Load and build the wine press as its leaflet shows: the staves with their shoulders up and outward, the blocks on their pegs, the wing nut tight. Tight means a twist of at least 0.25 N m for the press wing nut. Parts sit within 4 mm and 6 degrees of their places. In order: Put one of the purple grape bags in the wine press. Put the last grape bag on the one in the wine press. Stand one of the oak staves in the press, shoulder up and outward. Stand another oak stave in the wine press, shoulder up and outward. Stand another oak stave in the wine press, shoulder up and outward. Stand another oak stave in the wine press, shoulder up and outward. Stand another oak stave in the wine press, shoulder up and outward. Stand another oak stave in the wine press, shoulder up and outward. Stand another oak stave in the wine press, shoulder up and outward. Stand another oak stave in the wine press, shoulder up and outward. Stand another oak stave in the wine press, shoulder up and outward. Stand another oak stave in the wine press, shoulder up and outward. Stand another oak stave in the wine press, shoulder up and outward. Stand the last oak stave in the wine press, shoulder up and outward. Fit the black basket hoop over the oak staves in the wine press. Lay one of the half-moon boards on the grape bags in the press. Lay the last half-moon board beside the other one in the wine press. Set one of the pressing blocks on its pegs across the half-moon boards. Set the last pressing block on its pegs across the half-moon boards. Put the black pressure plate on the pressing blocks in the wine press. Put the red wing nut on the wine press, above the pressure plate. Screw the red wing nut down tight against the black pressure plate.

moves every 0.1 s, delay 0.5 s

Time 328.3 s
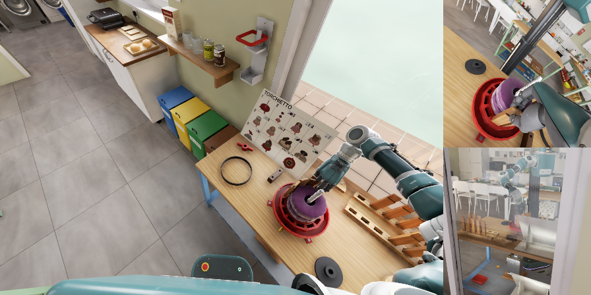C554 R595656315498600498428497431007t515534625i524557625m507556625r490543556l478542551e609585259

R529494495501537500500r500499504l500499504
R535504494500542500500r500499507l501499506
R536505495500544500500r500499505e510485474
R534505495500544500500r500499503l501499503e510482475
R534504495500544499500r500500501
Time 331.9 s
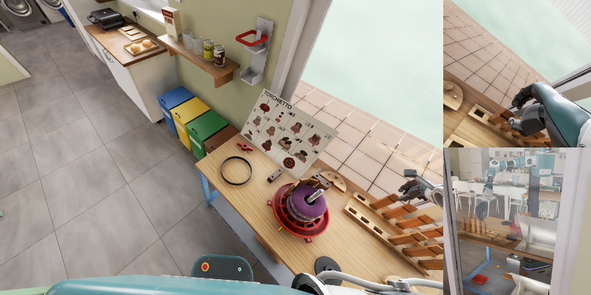C554 R671660306499600500576501565024t515527625i524566625m507567625r490540566l479539559e620563230

R498504498t500506500i500494500m500494500
Rt500501499i500494499m499500499
Rt501506498i499498499m499497498
Rt501512496i499498498m499495497r500500497l500500498
Rt502513496i499498499
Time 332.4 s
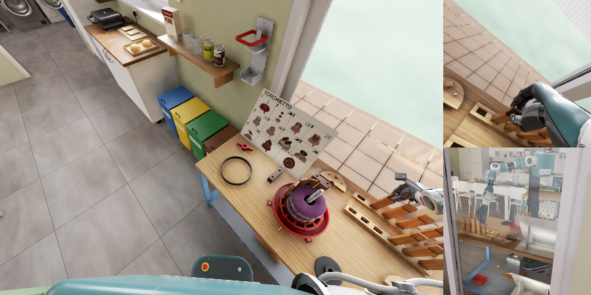C554 R671668307499600500576501564008t515536625i524559626m507558626r490540566l479539559e619569232

Ri499496498r500500497l501500497
Rr500500497
Rt501510497i499495498l501501498
Rr500500497l500500498
Re498509497
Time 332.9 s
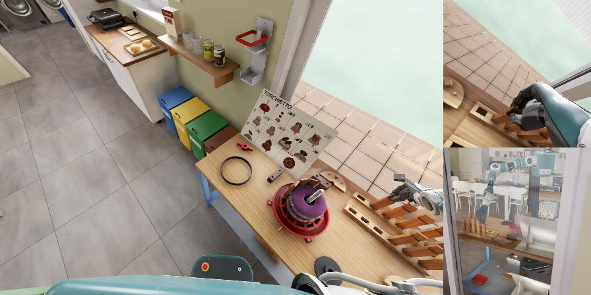C554 R671668307499600500576500564005t515537625i524557625m506557625r490540565l479539558e619570232

Rr500500497l500500498e497513495
Re496515493
R498499499r499501498l500501498e496516495
Re495517494
Re494519494
R497499499r500501499l500501499e493520494
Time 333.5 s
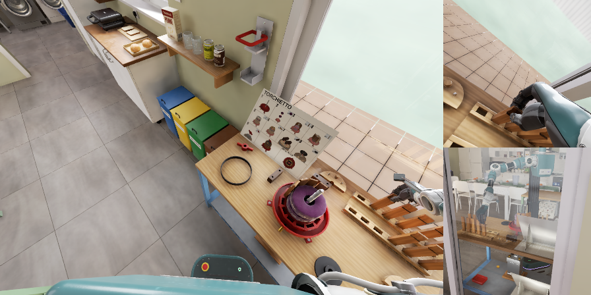C554 R671668307499600500576500565005t515537625i524557625m506557625r491540560l479539555e619571231

Re492522494
Re490523495
Rr500501499l500501499e490524497
Re488525498
R499498499
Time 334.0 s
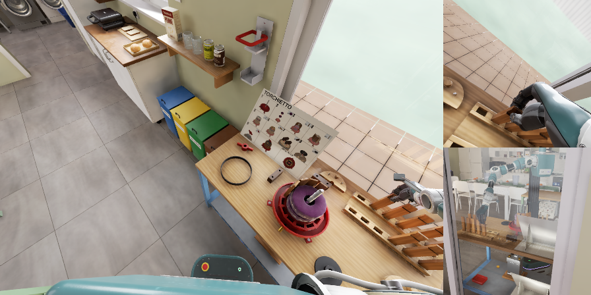C554 R671668307499600500577501564005t515537625i524557625m506557625r490541558l479541552e616578228

Re496508501
R499496499
R498495499
R498491499
R498488499
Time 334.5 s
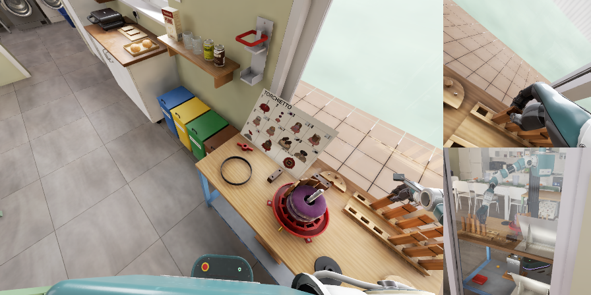C554 R671668307499600500577501564005t515537625i524557625m506557625r490542556l478542551e612589224

R497480499500498500500
R495473499500496500500
R485474499501485499500
R473481498501471498500
R468488498502464497500t500510497r500501500e502487482
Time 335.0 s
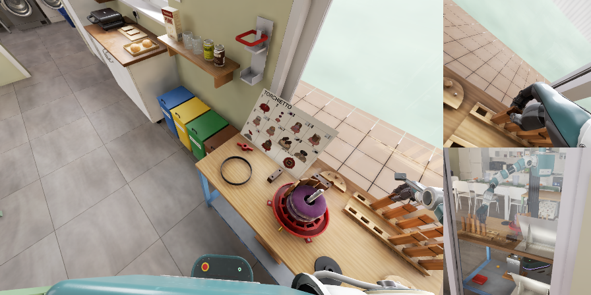C554 R671667306499600500577501564005t515537625i524557625m506557625r490542556l478542551e611590223

R468491498502464497500e497501485
R469494498503464498500e493511488
R468493498503463498500e491517492
R467493498504461499500e490521496
R465493498504459499500
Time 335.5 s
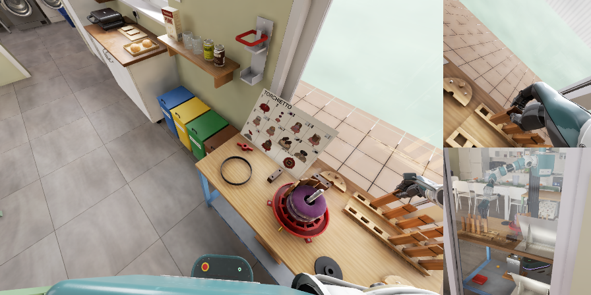C554 R665656306501600501561499579005t515537625i524557625m506557625r490542556l478542551e615580217

R465493498504458500500
R465493499504458500500
R465493499504458501500
R465493498504458502500
R466493498503458502500
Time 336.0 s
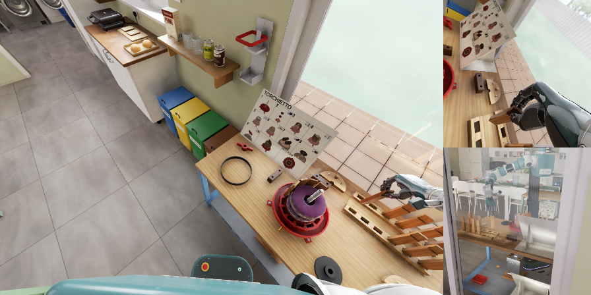C553 R650653306503600507500493600005t514537625i524557625m506557625r490543556l478542551e611584211

R466492498503458503500e505497532
R466492499503458503500e505497535
R466492499502458504500e503498537
R467494499502460504500e499503537
R470496499501465503500
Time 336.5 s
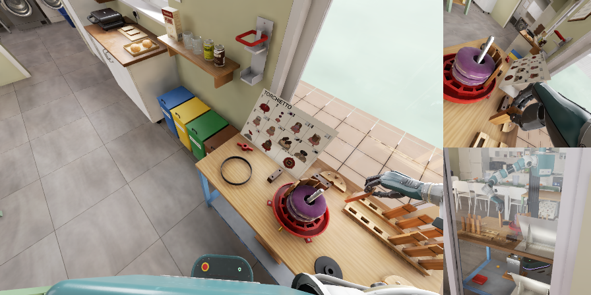C554 R632649306495599515432486572005t514537625i524557625m506557626r490543556l478542551e611589217

R473502498500472503500
R480506497500484502500
R487509497
R494506497
hold
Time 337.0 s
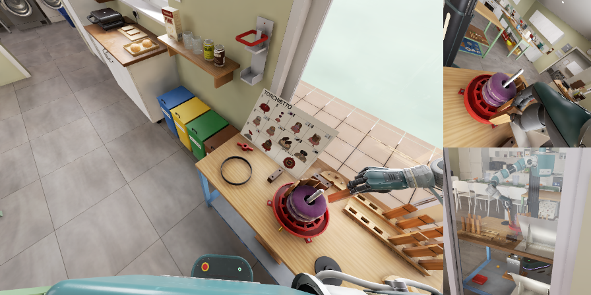C554 R615646306480597511402479507005t514537625i524557625m506557626r490543556l478542551e613588232

hold
hold
hold
R498501498502500499500
R498502498504499498500
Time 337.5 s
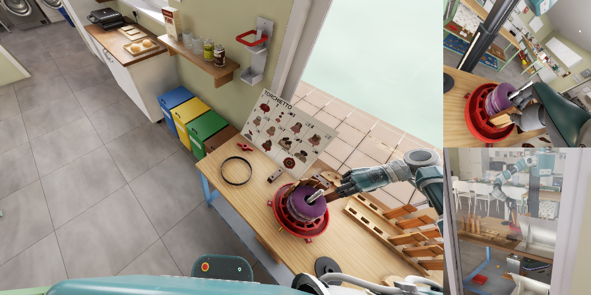C554 R606649305475597506404477482005t514537625i524557625m506557626r490543556l478542551e611592238

R498503497
R499502498
R499502499
R499502499
R498502499
R498501499
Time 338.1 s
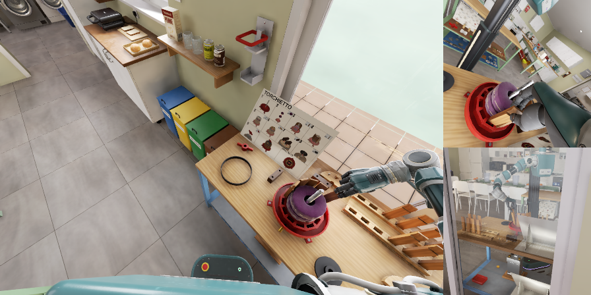C554 R606650305476597508404478481005t514537625i524557625m506557626r490543556l478542551e611591237

R499501499
R499501499
R499502498
R499499499
hold
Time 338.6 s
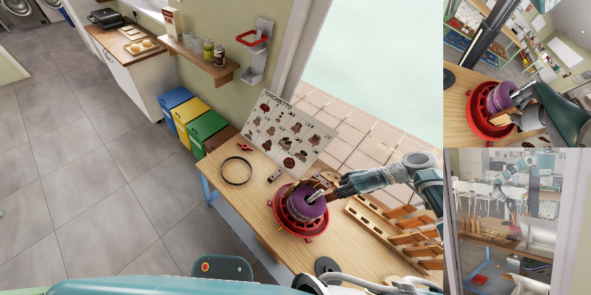C554 R606651305477597509404479480005t514537625i524557625m506557626r490543556l478542551e610592237

hold
hold
hold
hold
R500498497
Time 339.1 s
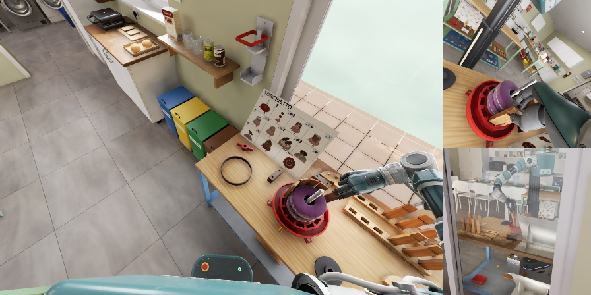C554 R606652305477597509404479481005t514537625i524557625m506557625r490543556l478542551e610592237

R501498496
R503498495
R503499495
R502499496
R498500497500500499500
R494500500499500496500
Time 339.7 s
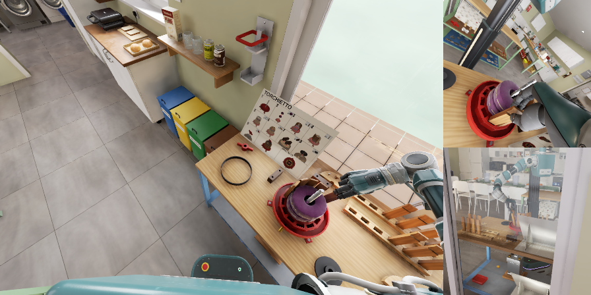C554 R607651305477597509404479481005t514537625i524557625m506557626r490543556l478542551e610592237

R490500502498500493500
R487501503497499492500
R486502504497499492500
R487502505498500492500
R487502504498500493500
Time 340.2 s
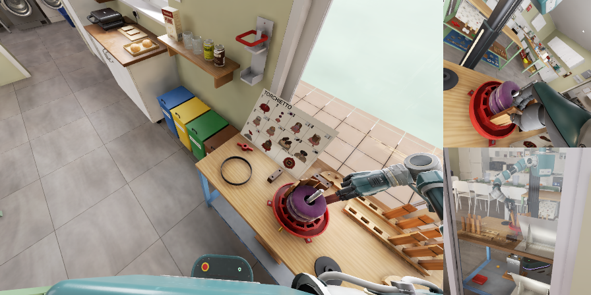C554 R608652304478597509404480481005t514537625i524557625m506557626r490543556l478542551e611591236

R489502502498500494500
R492502502499500496500
hold
hold
R499499499
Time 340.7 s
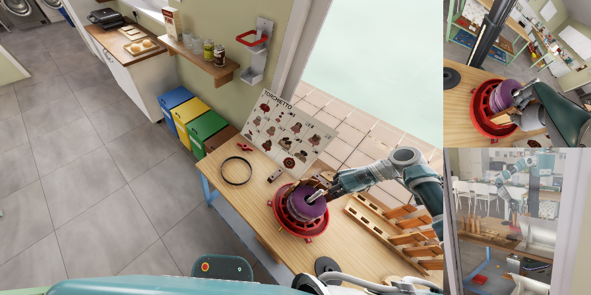C554 R602653306492600504402492481005t514537625i524557625m506557626r490543556l478542551e611591236

hold
R498500499
R498503498500501500500
R498506498
R499506498
R499504499
hold
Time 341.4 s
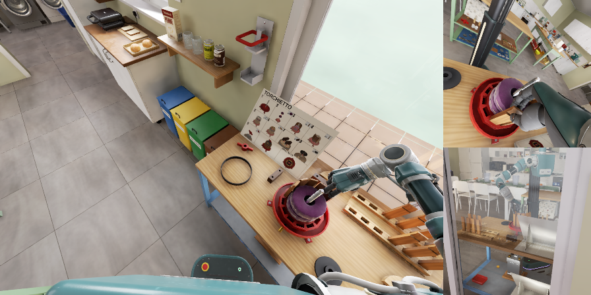C554 R600654307496600502402497480005t514537625i524557625m506557626r490543556l478542551e611592237

hold
hold
hold
hold
R500499498
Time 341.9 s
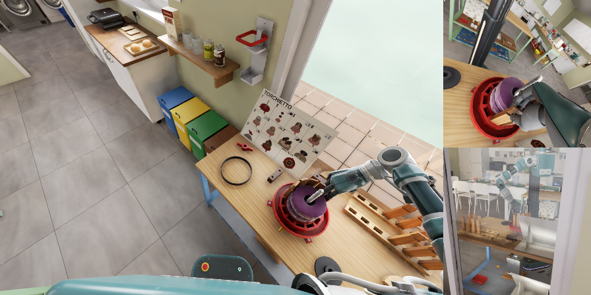C554 R600656307496600502402496481005t514537625i524557625m506557626r490543556l478542551e610593237

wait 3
Rt500506498i499497499m500497499
R499500499t501500500i500499500m500499500
Rt500499500i500501500m500501500
R498498499t500499500i500502500m500502500
R498491499t500498500i500503500m500503500
R499483499t500498500i500503500m500503500
R499470499t500492500i500508500m500508500r500498503l501498502
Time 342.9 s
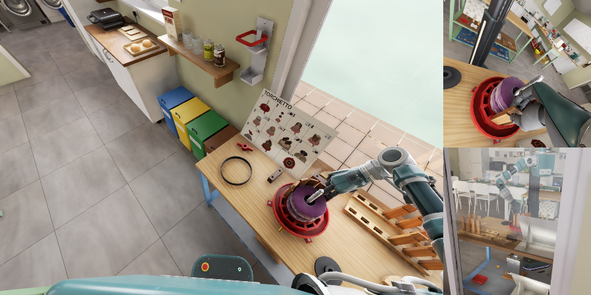C554 R600656306496600502402496481005t514537625i524557625m506557626r490543556l478542551e610593237

R498459499r500497504l500499502
R499452499r500498506l500499504
R499453498l500499503
R498464498500500500500t501499499m500500499l501497504
R498477499r500500502l501498503
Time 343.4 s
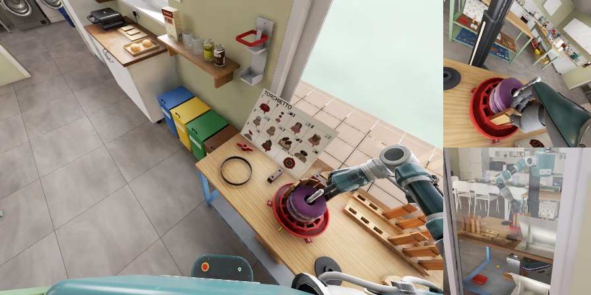C554 R600653307496600502402497481011t514534625i524560625m506560626r490543556l478542551e611591236

R499489499r500500502l501499503
Rr500500502
Rr500500502
Rl500501501
hold
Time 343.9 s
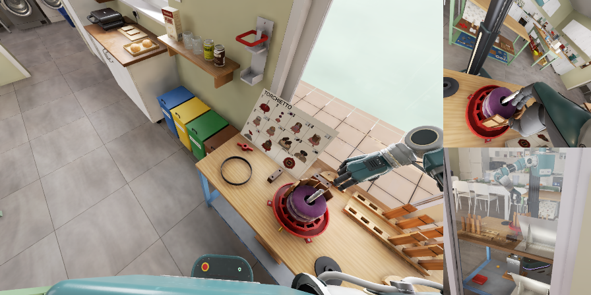C554 R600632307496600503402497481025t515527625i524567625m506567626r490540562l478539556e615582234

B494497495
B482492487
B468487478
B457482469
B448479463
B442476459
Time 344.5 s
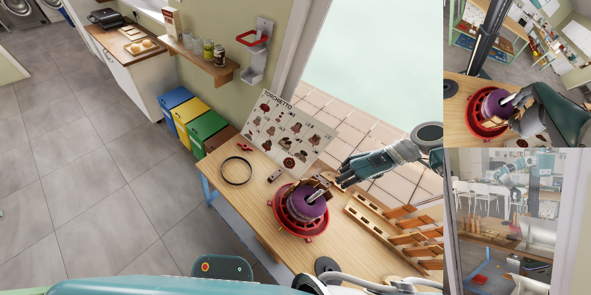C554 R600629307496600502402497481025t515527624i524567625m506567625r490540566l479539559e616581234

B440476457
B441476457
B445478460
B452480466
B462484473
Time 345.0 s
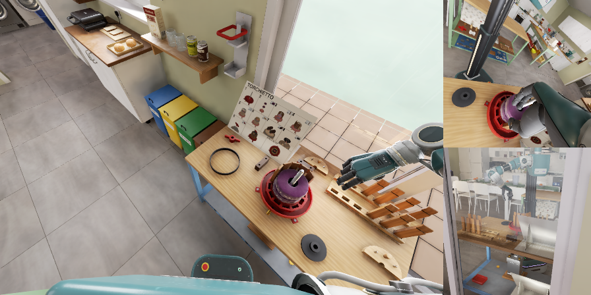C554 R601629305496600502402497481025t515527624i524567625m506567625r490540566l479539559e616580232

B474489481
B486495490
hold
hold
hold
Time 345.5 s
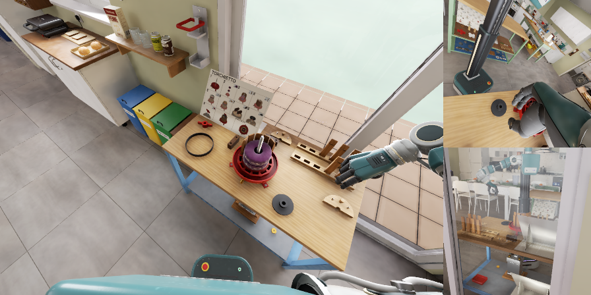C553 R600629307496600503402497481025t515527624i524567625m506567625r490540566l479539559e615581235

hold
R500499497
hold
hold
hold
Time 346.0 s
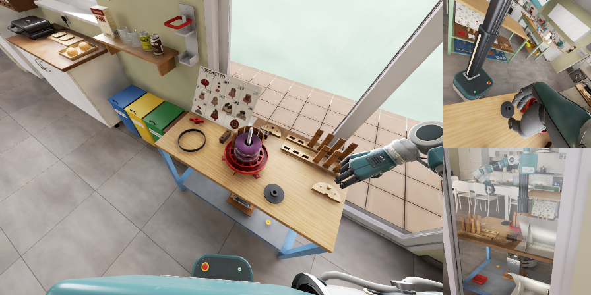C554 R600629307496600502402497481025t515527624i524567625m506567625r490540566l479539559e616581235

hold
R499501499
R499504498e500505500
R499509498e500510500
R499513499e500515501
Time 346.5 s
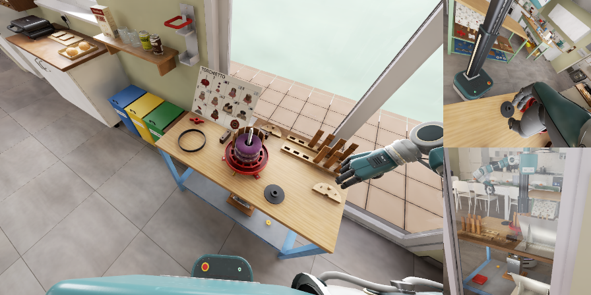C554 R600629307496600502402497481025t515527624i524567625m506567625r490540566l479539559e616581234

R499518499e500519501
R498523499e499523501
R498525499e499524501
R499524499e499523501
R499521499e500522500
